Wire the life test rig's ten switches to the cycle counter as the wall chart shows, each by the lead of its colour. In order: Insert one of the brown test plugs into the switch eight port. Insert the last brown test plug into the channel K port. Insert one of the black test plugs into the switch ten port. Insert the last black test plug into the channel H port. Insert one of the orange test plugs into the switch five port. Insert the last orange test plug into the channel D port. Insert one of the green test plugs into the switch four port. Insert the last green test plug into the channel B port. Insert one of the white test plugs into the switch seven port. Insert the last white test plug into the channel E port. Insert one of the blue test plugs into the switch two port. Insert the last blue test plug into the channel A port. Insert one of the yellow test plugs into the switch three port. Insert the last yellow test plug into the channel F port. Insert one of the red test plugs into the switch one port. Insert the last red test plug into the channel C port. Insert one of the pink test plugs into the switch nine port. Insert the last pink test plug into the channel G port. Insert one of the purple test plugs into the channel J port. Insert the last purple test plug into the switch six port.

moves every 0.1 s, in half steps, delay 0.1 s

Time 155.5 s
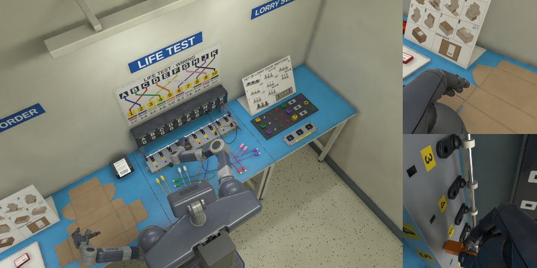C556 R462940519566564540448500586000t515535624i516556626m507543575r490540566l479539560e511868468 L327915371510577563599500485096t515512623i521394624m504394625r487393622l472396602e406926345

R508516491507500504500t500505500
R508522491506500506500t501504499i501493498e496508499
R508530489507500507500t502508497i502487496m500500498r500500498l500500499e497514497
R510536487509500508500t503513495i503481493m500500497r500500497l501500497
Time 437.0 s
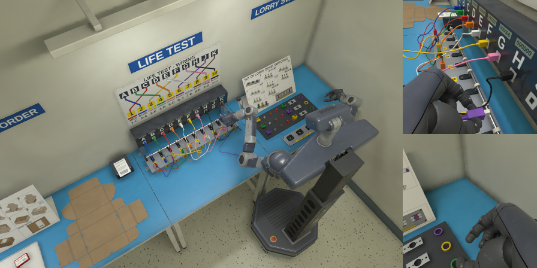C556 R696916591439577521533500594012t515528624i515566625m506544574r490540567l479539560e693926501 L517916559467576555586500552001t516465624i517442625m507455563r490457556l478458551e553911472

L464502548
L475500534
L482500524
L487500516
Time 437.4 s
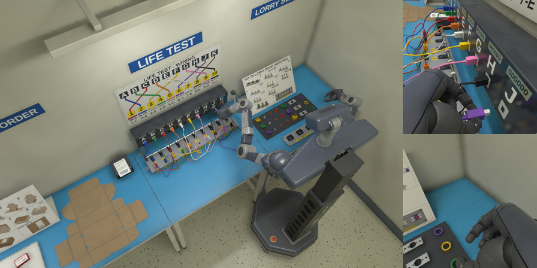C556 R696916591439577521533500594012t515528624i515566625m506544574r490540567l479539560e693926501 L510916570466576555585500552001t516465624i517442625m507455563r490457556l478458551e551902481

Lt502490497i501511496
L497500500t501494498i500506498
hold
L499498496l501500501
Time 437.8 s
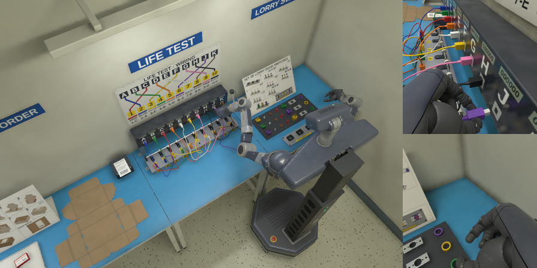C556 R696916591439577521533500594012t515528624i515566625m506544574r490540567l479539560e693926501 L509916572467576556585500552002t516465624i516442625m507455563r490457556l478458551e551900483

hold
L499498501493500499500
L499498507486498497500
L497496509489498497500
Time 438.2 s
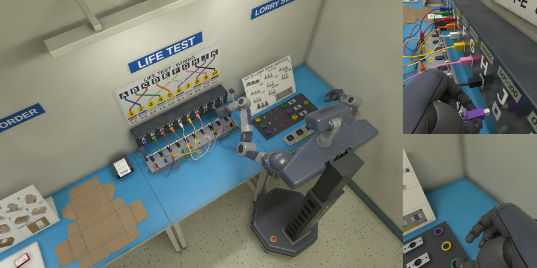C556 R696916591439577521533500594012t515528624i515566625m506544574r490540567l479539560e693926501 L509916573467578553585501552002t516466624i516442625m507455563r490457556l479458551e551899484

L496498504494498497500
L497498500
L497498497500500500500
hold
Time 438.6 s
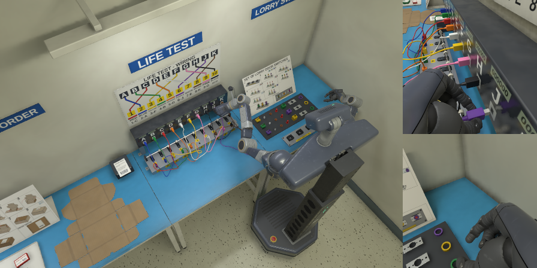C556 R696916591439577521533500594012t515528624i515566625m506544574r490540567l479539560e693926501 L508916574467581549585502553002t516466624i516442625m507455563r490457556l479458551e552895487

hold
L500498497
hold
L499498499
L499498501499500501500
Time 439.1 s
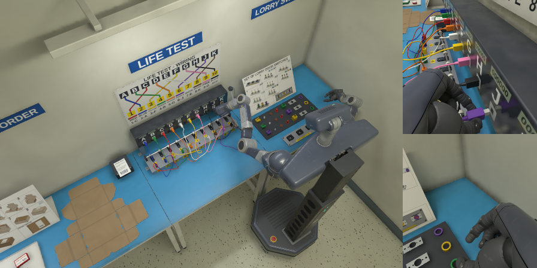C556 R696916591439577521533500594012t515528624i515566625m506544574r490540567l479539560e693926501 L508916574467581549585502553002t516466624i516442625m507455563r490457556l479458551e552895487

L499498504
L496498507
L496498507
L499498501500498500500
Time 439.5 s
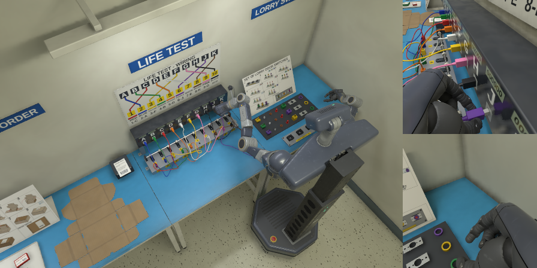C556 R696916591439577521533500594012t515528624i515566625m506544574r490540567l479539560e693926501 L507916576467581548585503553002t516465624i516442625m507455563r490457556l479458551e553893489

Lt501492498i501508497
Lt502491498i502510497
Lt502489497i502512496
L497498500t502486496i503514495
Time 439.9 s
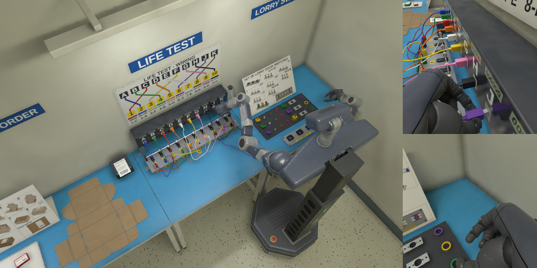C556 R696916591439577521533500594012t515528624i515566625m506544574r490540567l479539560e693926501 L507916576466581548584503554001t516465624i516442625m507455563r490457556l479458551e553892490

L496498504500498500500t502485495i503516494l500500499
L496498507500494500500
L496496507
L499498504
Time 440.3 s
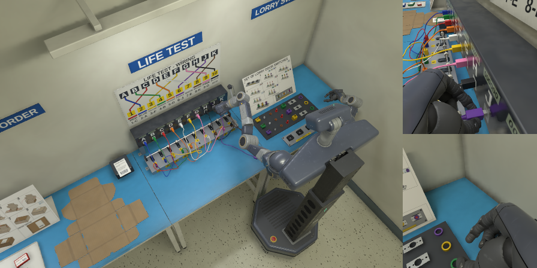C556 R696916591439577521533500594012t515528624i515566625m506544574r490540567l479539560e693926501 L507916576465582546583504556001t515464624i517442625m507455563r490457556l478458551e554890491

hold
hold
L500500508503496500500t505482493i503520491
L500500514501490501500t506472487i505529485l500500501
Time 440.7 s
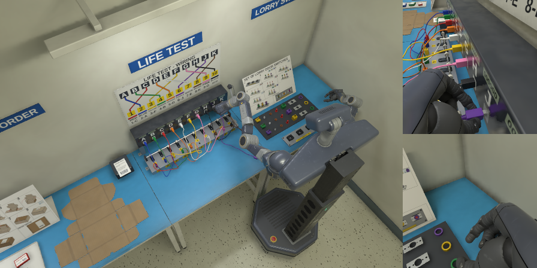C556 R696916591439577521533500594012t515528624i515566625m506544574r490540567l479539560e693926501 L507916576465582546582504557000t515464624i517442625m507455563r490457556l478458551e554890492

L499498518501486501500t506471486i504532483
L499496521503486500500t507472487i503533482
L497498523501490499500t510473487i506532483
L497498523501494501500
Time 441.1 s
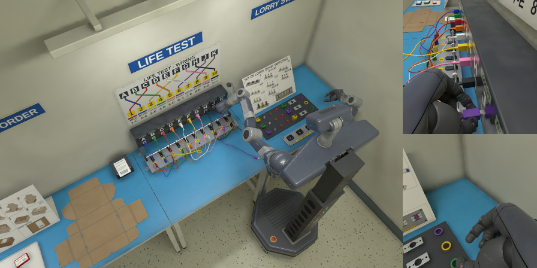C556 R696916591439577521533500594012t515528624i515566625m506544574r490540567l479539560e693926501 L507915578460582541575504566000t511461623i516441625m507455563r490457556l478458551e559881498

L499498516501498501500t507472486l500500499
L499498513
L499498513
hold
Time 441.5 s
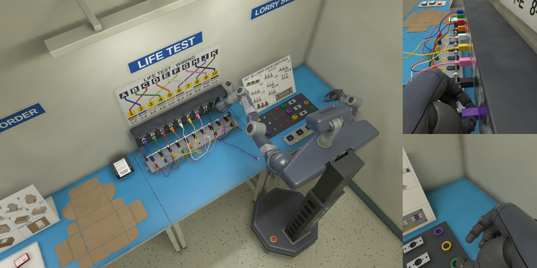C556 R696916591439577521533500594012t515528624i515566625m506544574r490540567l479539560e693926501 L506916579458582540573504568000t509459622i515439626m507455563r490457556l478458551e563872502

hold
L500498508503512500500t507481492i505527489
L499498504503520500500t502493498i501510497
L497500497503522500500t500501500i500499500
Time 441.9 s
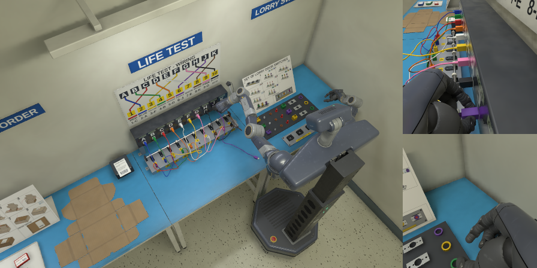C556 R696916591439577521533500594012t515528624i515566625m506544574r490540567l479539560e693926501 L506915580460582542576504565000t510459621i515438626m507455563r490457556l478458550e561876501

L497500492503524500500t500502500i500499500
L497500489500520500500t501503500i500498500
L498498490500512500500t500504500i500497499
Lt503508501i500496499m500499503r500502504l501502504
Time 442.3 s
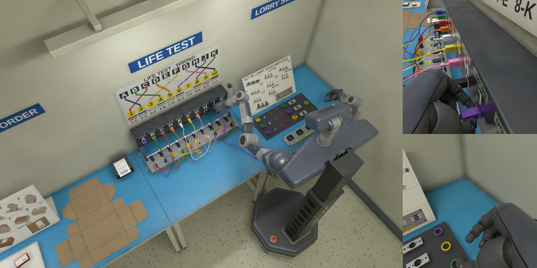C556 R696916592439577521533500594012t515528624i515566625m506544574r490540567l479539560e693926501 L506916579467581548585504553002t510463622i515436626m507455563r490457556l478458550e554889492

Lt504509502i500498499m500501504r500501504l500501503
Lt505507502m499502508r500502507l501502506
L500500497i500501500m499501508l500501502
Lr500500504l501502503
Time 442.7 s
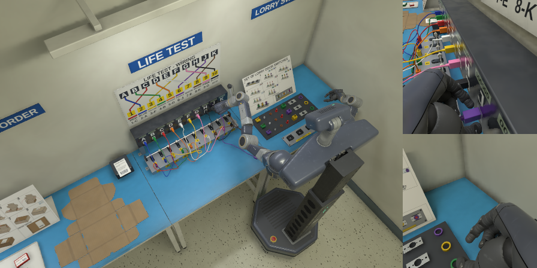C556 R696916591439577521533500594012t515528624i515566625m506544574r490540567l479539560e693926501 L506915579467581548585503552011t514472624i515433625m507457569r490459561l478460555e554890491

L501494493r500500502l501501503
L506482489i500501500m500500502r500500502
L511472477
L521466462r500500502l500500501
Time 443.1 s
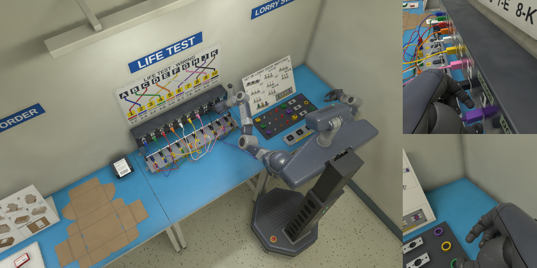C556 R696916591439577521533500594012t515528624i515566625m506544574r490540567l479539560e693926501 L507913577467581548585503552012t515472624i515433625m506457573r490459565l479462558e553891491

L532466445500502500500
L542474429500508500500e483548452
L546486416499518499500
L543500416500536497500
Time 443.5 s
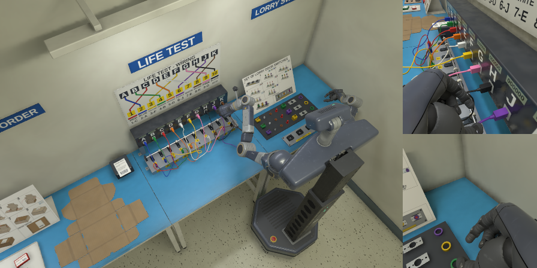C556 R696916591439577521533500594012t515528624i515566625m506544574r490540567l479539560e693926501 L515907564470581550588503548012t515472624i515434625m506457574r490459566l479462559e550899483

L539510420500550497500
L537514427500558497500
L536516437500560497500
L533518446501558499500e519546406
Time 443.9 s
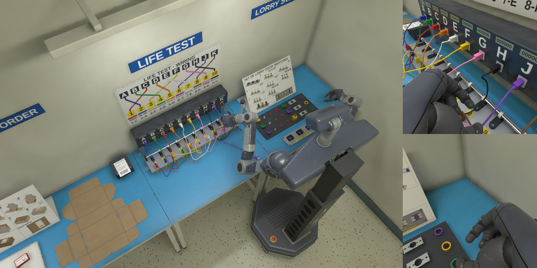C556 R696916591439577521533500594012t515528624i515566625m506544574r490540567l479539560e693926501 L525909548493581558599501511012t515472624i515434625m506457574r490459566l479462559e550915462

L532518453503558497500
L531516454501558496500
L529516456500558497500
L529518459501558499500
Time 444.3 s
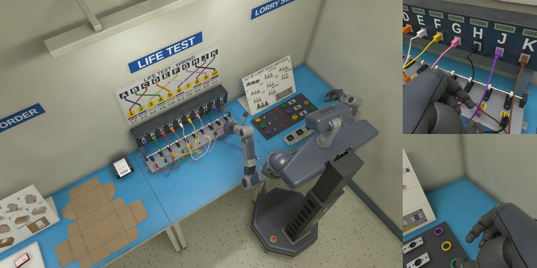C556 R696916591439577521533500594012t515528624i515566625m506544574r490540567l479539560e693926501 L533913538520581556594500466012t515472624i515434625m506457574r490459566l479462559e556924443

L529518462501560499500
L531516463501560499500
L531518463501558496500
L531520463501558496500
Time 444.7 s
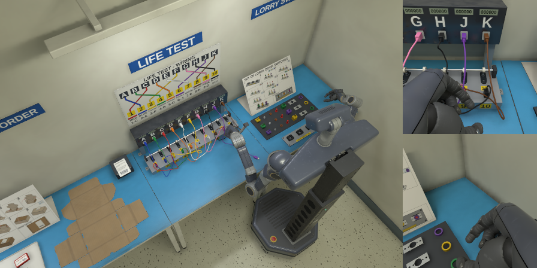C556 R696916591439577521533500594012t515528624i515566625m506544574r490540567l479539560e693926501 L541917529544580542570499429012t515472624i515434625m506457574r490459566l479462559e562927435

L532518464500560497500
L535518464501560499500
L535522464501560499500e476492493
L536524463500560497500
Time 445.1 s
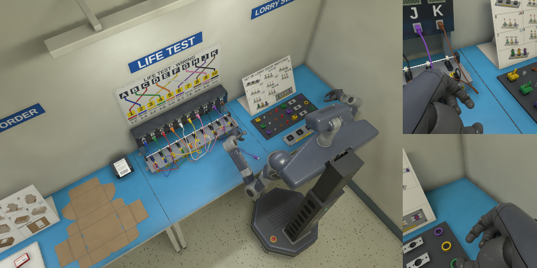C556 R696916591439577521533500594012t515528624i515566625m506544574r490540567l479539560e693926501 L549921520559578519532499405012t515472624i515434625m506457574r490459566l479462559e561927433

L536526463500558497500
L541530461500558497500
L542536460500558497500
L542548460501558499500
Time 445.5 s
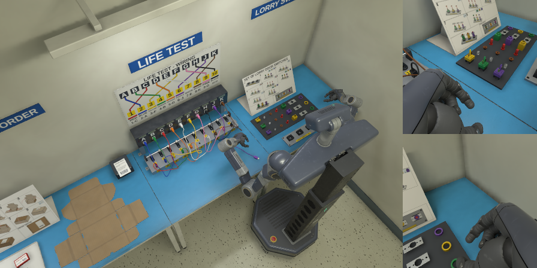C556 R696916591439577521533500594012t515528624i515566625m506544574r490540567l479539560e693926501 L558928511563577491487499401012t515472624i515434625m506457574r490459566l479462559e556925432

L538562464501556499500
L525568477501540499500
L511566489500520500500
L504552496500508500500
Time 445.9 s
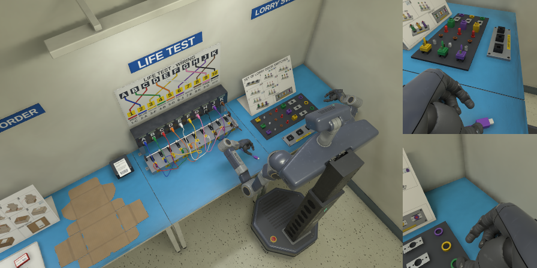C556 R696916591439577521533500594012t515528624i515566625m506544574r490540567l479539560e693926501 L564942504557577470453501412012t515472624i515434625m506457574r490459566l479462559e556925433

L501536496
L500518497
hold
hold
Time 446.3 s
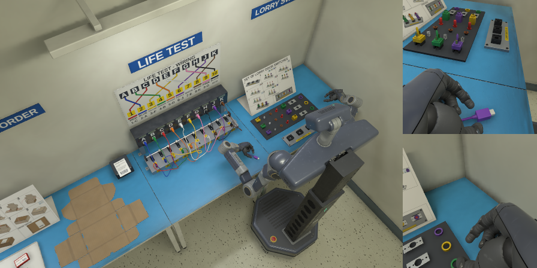C556 R696916591439577521533500594012t515528624i515566625m506544574r490540567l479539560e693926501 L565948504557576469451501413012t515472624i515434625m506457574r490459566l479462559e558926433

hold
L516504498500502500500
L530512498
L531518500500502500500
L524522498
